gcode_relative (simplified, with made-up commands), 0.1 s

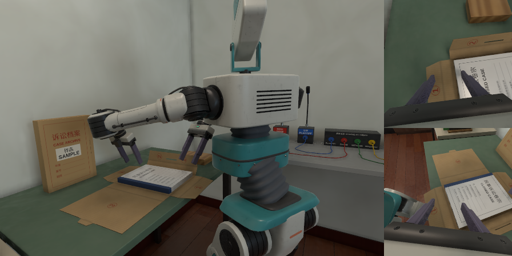R 265 151 115, -11 57 -81, 99 13 -5, 84. L 565 319 61, 18 -36 -92, -85 -53 5, 84. Base. Camera -534 579 407, 86 -49 -17, -50 -87 -3

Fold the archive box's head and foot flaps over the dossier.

T1 G91 G1 X-6.1 Y-4.7 Z-8.5 A-0.1 B-2.2 C3.3 S84.2
T2 G91 G1 X7.6 Y4.4 Z-2.8 A2.9 B1.7 C-0.1 S84.0
